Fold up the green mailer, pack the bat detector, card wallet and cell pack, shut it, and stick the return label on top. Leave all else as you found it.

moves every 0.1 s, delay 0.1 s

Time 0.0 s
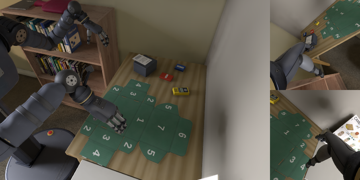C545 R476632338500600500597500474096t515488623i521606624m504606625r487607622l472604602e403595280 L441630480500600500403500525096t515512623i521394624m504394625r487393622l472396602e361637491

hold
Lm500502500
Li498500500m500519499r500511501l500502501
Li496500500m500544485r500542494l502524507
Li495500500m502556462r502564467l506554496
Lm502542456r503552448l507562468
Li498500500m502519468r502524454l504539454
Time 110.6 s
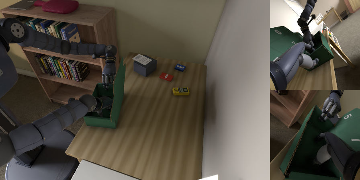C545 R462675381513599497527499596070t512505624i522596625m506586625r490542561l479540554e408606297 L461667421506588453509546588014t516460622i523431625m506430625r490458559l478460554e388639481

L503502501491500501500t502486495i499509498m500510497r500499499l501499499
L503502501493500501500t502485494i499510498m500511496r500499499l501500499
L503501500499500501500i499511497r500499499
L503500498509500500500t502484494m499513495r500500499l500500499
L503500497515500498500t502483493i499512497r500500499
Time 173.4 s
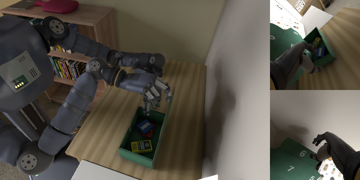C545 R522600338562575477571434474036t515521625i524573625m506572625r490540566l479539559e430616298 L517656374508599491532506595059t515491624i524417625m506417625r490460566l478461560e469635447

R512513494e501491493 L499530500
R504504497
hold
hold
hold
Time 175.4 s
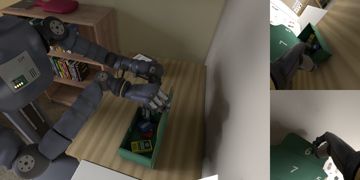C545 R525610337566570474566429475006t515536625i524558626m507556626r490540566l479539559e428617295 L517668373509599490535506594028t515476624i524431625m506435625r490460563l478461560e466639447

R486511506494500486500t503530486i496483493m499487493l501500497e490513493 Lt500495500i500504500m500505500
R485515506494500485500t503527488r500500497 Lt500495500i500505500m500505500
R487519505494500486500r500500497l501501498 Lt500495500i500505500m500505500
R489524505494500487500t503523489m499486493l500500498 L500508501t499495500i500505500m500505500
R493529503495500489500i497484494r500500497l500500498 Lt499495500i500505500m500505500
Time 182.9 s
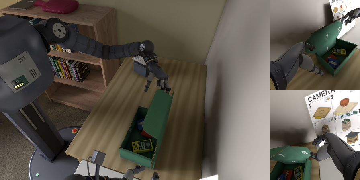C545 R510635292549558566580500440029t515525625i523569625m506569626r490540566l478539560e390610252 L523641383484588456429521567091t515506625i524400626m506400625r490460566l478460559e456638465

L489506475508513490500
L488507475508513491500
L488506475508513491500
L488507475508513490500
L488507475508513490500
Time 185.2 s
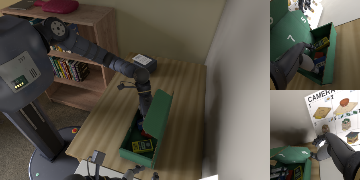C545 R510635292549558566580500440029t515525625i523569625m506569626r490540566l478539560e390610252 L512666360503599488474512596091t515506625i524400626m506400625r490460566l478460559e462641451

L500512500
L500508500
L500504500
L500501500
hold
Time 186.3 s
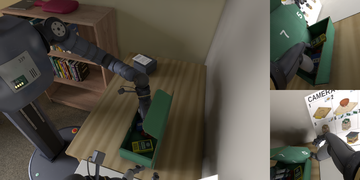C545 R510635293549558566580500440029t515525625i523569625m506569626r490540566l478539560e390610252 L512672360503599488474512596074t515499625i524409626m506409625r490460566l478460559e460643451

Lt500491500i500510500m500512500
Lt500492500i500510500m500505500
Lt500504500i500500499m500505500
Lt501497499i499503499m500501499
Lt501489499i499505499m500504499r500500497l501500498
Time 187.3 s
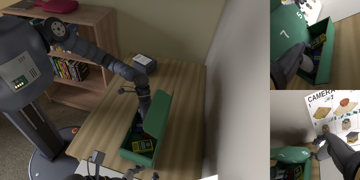C545 R510635293549558566580500440029t515525625i523569625m506569626r490540566l478539560e390610252 L512672360503599488474512596049t515488624i524420625m506427624r490460563l479460556e460643451

Li498514498m500506499r500500497l500500498
hold
L499500501t502482498m500505499r500499497l500499498
hold
L500499500501500500500
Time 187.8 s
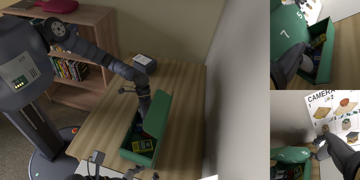C545 R510635292549558566580500440029t515525625i523569625m506569626r490540566l478539560e390610252 L512672360503599488474512596048t514488624i525421625m506430625r490460558l479459553e460643451

L500499500502500500500r499499499l500499498
L500499499502500500500
hold
L499500500501500501500t501482498m500504499r500498499
L499500500502500501500
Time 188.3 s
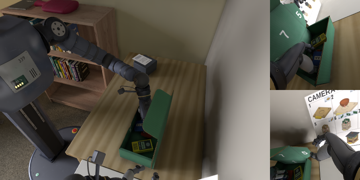C545 R510635293549558566580500440029t515525625i523569625m506569626r490540566l478539560e390610252 L512672360503600491474510596048t515489624i525421625m506430625r490458556l478458551e460643450

hold
L500500500502500500500
hold
L500500500
hold
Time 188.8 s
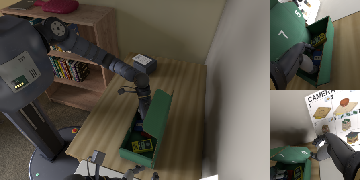C545 R510635292549558566580500440029t515525625i523569625m506569626r490540566l478539560e390610252 L512672360502600494474507596048t514489624i525421625m506430625r490457556l478458551e461642449

hold
L502496499
L505493498
L511492496
L515495494
L517499493
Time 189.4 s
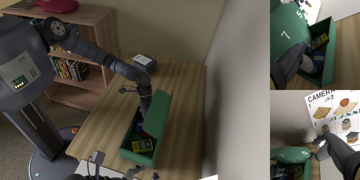C545 R510635293549558566580500440029t515525625i523569625m506569626r490540566l478539560e390610252 L513670360502600494474507596048t514489624i525421625m506430625r490457556l478458551e463641448

L515503494
L509505496
L503505499
L500504500
hold
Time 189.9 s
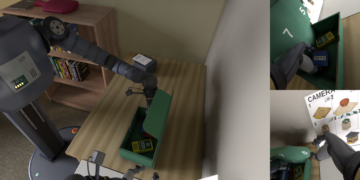C545 R510635292549558566580500440029t515525625i523569625m506569626r490540566l478539560e390610252 L520671357502600494474507596048t514489624i525421625m506430625r490457556l478458551e466640443

hold
L500503500500500498500t501486499i498510499m500503499
L499502500500500495500t500495500i499503500m500501500
L499502500501500494500t500501500i500499500m500499500
L499499500501499494500t500502500i500498500m500498500
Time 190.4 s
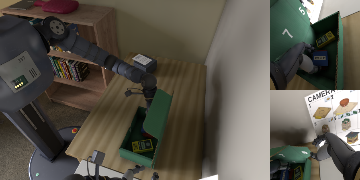C545 R510635293549558566580500440029t515525625i523569625m506569626r490540566l478539560e390610252 L520671357504600494474506596048t515489625i524421625m506430625r490457556l478458551e466640443

L497488501501499495500t499504500i500497500m500496500
L494474503500500496500t500504500i500496500m500495500
L491466506499500501500t500505500i500495500m500486500r500502504l500502504
L488468508499501506500t500501500l500501503e505494504
L492480506i499498500m501491500r500502507l501502506
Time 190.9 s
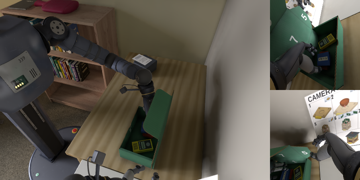C545 R510635293549558566580500440029t515525625i523569625m506569626r490540566l478539560e390610252 L518662358511599496474507596060t515494625i525416626m506422625r490457556l478458551e466639446

L497494502500500502500t500498500r500500504
Lr500500503l500500503
Lr500500502l500500502
Lr500500502l500500502
Lr500500502
L499492504499500503500t500492500i500508500m500508500r500501502l501501502
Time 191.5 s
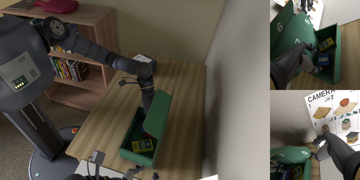C545 R510635293549558566580500440029t515525625i523569625m506569626r490540566l478539560e390610252 L516657359507600495474507596064t515493625i524414625m507414625r490459563l478460558e467638447

L496477512497499509500t500489500i500512500m500512500
L498472520494496511500t500489500i500512500m500512500
L503479524492491511500t500490500i500511500m500511500
L507489526492488511500t500492500i500506500m500505500
L510494526492486510500t500497500i500505500m500504500
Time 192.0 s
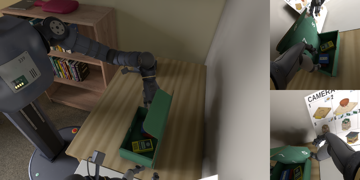C545 R510635292549558566580500440029t515525625i523569625m506569626r490540566l478539560e390611252 L515647366494599487466511594039t515481625i524427626m507427625r490460566l479461560e467635452

L510495526491486509500i500501500m500501500
L510495526491486509500t500496499i500503499m500504499l500500499
L510495526492486509500t500498500i500501500m500501500
L510496525492486509500t500496499i500502499m500502499
L510496526492486509500t500500501i500499500m500499500
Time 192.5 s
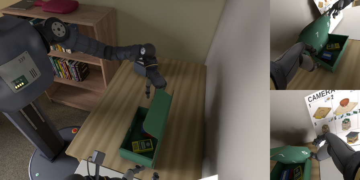C545 R510635293549558566580500440029t515525625i523569625m506569626r490540566l478539560e390610252 L520644380483593467441517579028t515475624i524432625m507432625r490460566l479461559e460636462

L510496526491486509500t500501500
L510495524491486509500t500501501m500499501l500500501
L513495520492486509500t500500499
L516495514492486509500
L520495507492486509500
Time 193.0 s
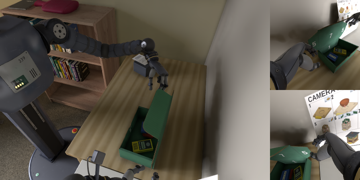C545 R510635293549558566580500440029t515525625i523569625m506569626r490540566l478539560e390610252 L525641392480582447420517557029t515475625i524432625m507431625r490460566l479461560e453637469

L523495503492486508500
L524494501491486508500t500500501
L524494500491486509500
L525494500492485509500
L523494498492486508500
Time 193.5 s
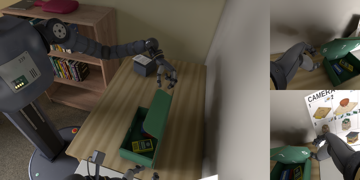C545 R510635292549558566580500440029t515525625i523569625m506569626r490540566l478539560e390611252 L536638394483570431407511534028t515475624i524432625m507431625r490460566l479461560e455639465

L521494496492487508500
L513496489494490506500
L501498478496494504500
L495498477498497502500
L497498487
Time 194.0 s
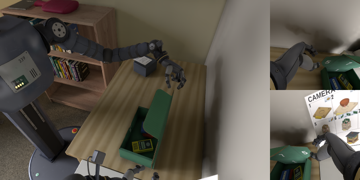C545 R510635293549558566580500440029t515525625i523569625m506569626r490540566l478539560e390611252 L546635389491557419401500511028t515475625i524432625m507431625r490460566l479461560e458640459

L499500497
hold
hold
hold
R504500508500499500500t500505500i500496500m500495500 L497500492t500495500i500503501m500505500
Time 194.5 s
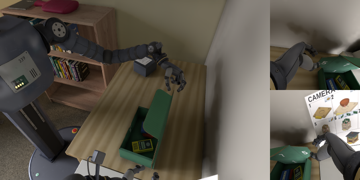C545 R510635293549558566580500440029t515525625i523569625m506569626r490540566l478539560e390611252 L545635386491557418401500510028t515475625i524432625m507431625r490460566l479461560e458641458

R508500516t500506500i500495500m500494500 L494500485500499500500t500494500
R510500519500499500500t500506500i500495500m500494500 L492500482t500494500i500505500m500506500
R508500518t500505500i500495500m500494500 L492500484t500495500i500507500m500506500
R503500512t500505500i500495500m500494500 L494500490t500495500i500507500m500506500
R498500505t500505500i500495500m500494500 L496500497t500495500i500506500m500506500
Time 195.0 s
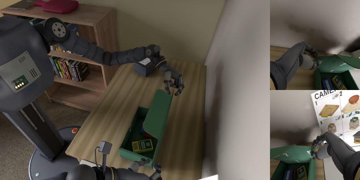C545 R514635300548558566581500442016t515532625i523563625m506562626r490540566l478539560e395612255 L543635379492557418400500509016t515468625i524437626m507438626r490460566l479461560e458643455

R496500502t500506500i500495500m500494500 L496500501t500494500i500507500m500506500
R496500502t500506500i500495500m500494500 L496499502t500494500i500507500m500506500
R497500502t500506499i500494500m500498499 L496500502t500494499i500507499m500506499
R497500501t500501499i500494500 L497500502t500498499i500503499m500502499
R496500501t500503499i500497500m500497499 L497500501t501493497i499503498m499504497r500500499l500500499
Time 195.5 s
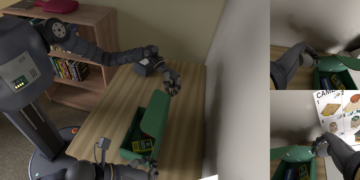C545 R512635302548558566581500442002t515539625i524556626m507556627r490540566l478539560e394613255 L541635378492557418400500509001t515462625i524447626m507445626r490460566l479461560e457643456

R495500502t500508498i499498499m499493498r500500499l501500499 L495500501500499500500t501487495i498504498m499506496r500500497l501500497
R489501508501503500500t501514496i499497498m499491497r500500497l501500497 L487501502499496500500t502484494i498506497m499508496
R483503514502507499500t501517494i499495497m499491495 L478502503498493500500t502486495r500500497l501499497e477514504
R483503517502511498500m499490495r500500497 L475503499498490500500i499506498r500500497l501499497
R487502519502513498500r500500497l501500497 L478503494498487500500
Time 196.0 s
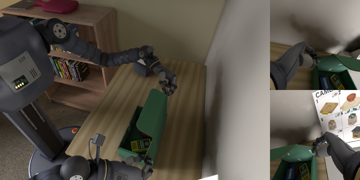C545 R509635303550557565579500439000t515540625i523553625m506555626r490540564l479539558e391617255 L537635379496556418400500505000t515460624i523448625m506445625r490460563l479461557e451646458

R492502520502514498500e504525516 L481503491498486500500r500500497l500500498
R496502520502515498500t502514495i498493497m500492497r499500497e508524519 L483503489497485500500r500500497l500500498
R497503519503516497500i498492497m500494498r499500497l500500498e511525523 L485503487496484500500
R498503519503516496500 L486504486496484500500t500486495m500504498r500499498l500499498
R500503520503516496500t499516494r500501497l500501498 L487504485495485499500
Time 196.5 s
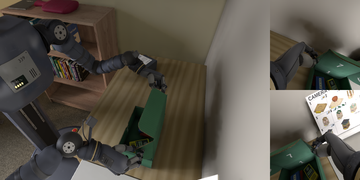C545 R503636311570552549558499418000t517540625i524555625m506553625r490540560l479539554e391631263 L527636377521552417403501476000t516461624i524446626m506448624r490460559l479460553e438657450

R501504521503515496500 L487504484495485499500
R501505523502515497500 L486505483496485499500m500504499r500499499l500499499e475512467
R500507524502514497500t498516494i498492497r500501499l500501499 L485507483497486500500e479507476
R495512523502511497500 L482513487498489500500e477505489
R489519520501507498500 L480519492498492500500t497485494m499505498r499499499l500499499e475504502
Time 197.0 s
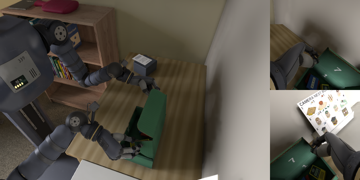C545 R502637318585546525529499404002t517539625i524557626m506555626r490541557l479540552e398642279 L522637373548546425415501447002t518462625i524444626m507446625r490459557l478459552e425665433

R487523517501503501500t497517494m500491496r500501499l500501499 L480523496500497501500e482502515
R489524513501499505500 L484525497503501503500e492499523
R492524509500496509500 L489525499506504506500e500497521
R494522506499495511500 L493523500508504508500t500487495i497513495m499508496r500499499e504497514
R496515502499498509500t502516494i498488496r499501500 L497516501507502507500
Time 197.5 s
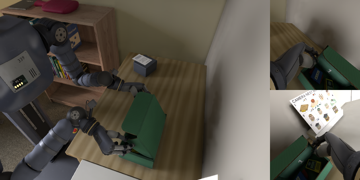C545 R495646323586548517520499402004t513539625i524560626m507557627r490542556l478541551e395648285 L513646374554548431421501439003t514461624i525441627m506445626r490458556l478458551e416665439

R498509500500500506500 L499510501504500505500t502486496
R500505500500500503500t504514495i498485495 L500506499502500503500
R501503501 Lt503485495i496513495m500505497
L501503498501501501500t503484495i496514495m500505498
Rt503515495i497488496
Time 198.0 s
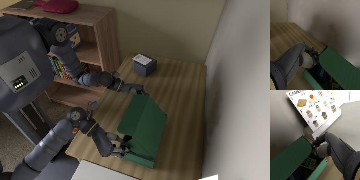C545 R493650322582555515519499402002t514540624i525558626m507556627r490543556l478541551e395648285 L512650375552555434421500438003t514463625i526442626m506447625r490457555l478458551e417665440

hold
R501500500500500500500
Rt503516495i496487495
hold
hold
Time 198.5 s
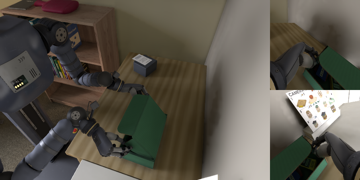C545 R493650322582555515518499402002t514539625i525558626m507555626r490543556l478541551e395648286 L512650375552555435421501438003t515462625i525443627m506447625r490457555l478458551e417665439

Rt503514495i498489496m499493497
Rt501506499i499495499m500497499
Rt500499500i500501500m500501500
Rt500498500i500502500m500502500
R501501500t500497500i500503500m500504500
Rt500496500i500504500m500504500 Lt503485495i496515494
Rt500490499i500510499m500510499r500498503l500499503
Rt500484499i499515499m500515499r500497504 Li495516494m500504498
Rt500480499i499519499m499516499r500498507l501498506
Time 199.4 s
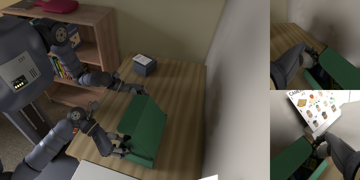C545 R493650322582555515519499402014t515533625i524564626m507561626r490543557l478541551e395648286 L512650375552555435421501438002t516462625i526443626m506447625r490457555l478458551e417665439

Ri500512500m500515500l501499503
Ri500505500r501499503
Rr500500502l500500502
Rm500501500r500500502
hold
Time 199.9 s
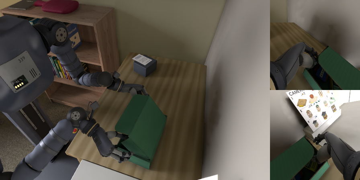C545 R493650322582555515519499402052t514514624i524581626m507580626r490540564l478539557e395648286 L512650375551555435421500438001t516462625i523445626m506448625r490457555l478458551e417665439

Rr500500502l500500502
Rr500500501
R499500500 Lt501485495i498513495
R489501502500498501500l501500501
R477501504500497502500
R477498498498495504500
R485493487496492507500e489489475 Lt500485495m500502500
